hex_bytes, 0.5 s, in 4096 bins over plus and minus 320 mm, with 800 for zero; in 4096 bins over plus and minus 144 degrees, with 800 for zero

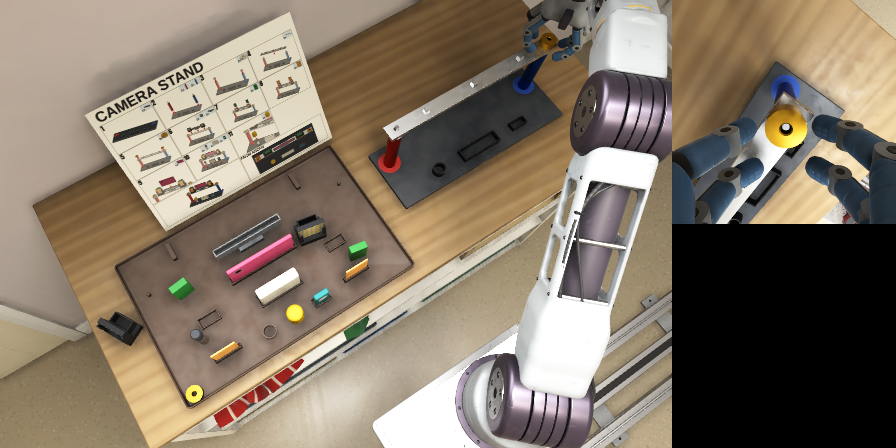R 435 918 726, -1 100 0, 93 1 -36, 42, tips 18 -28 147, 18 30 147, -18 25 146, -18 -25 146. Camera 1097, 0 94 34, 100 0 0

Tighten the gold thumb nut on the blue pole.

8378627FE7FC8024B3AE78008008008008008008008008008007F7800
